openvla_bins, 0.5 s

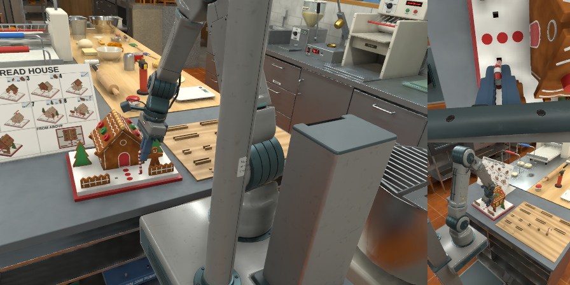R -212 39 1006, -31 89 34, -44 -45 77, 7. Base. Camera 603, 8 -89 -46

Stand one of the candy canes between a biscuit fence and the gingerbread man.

125 128 128 128 128 128 0 128 128 128
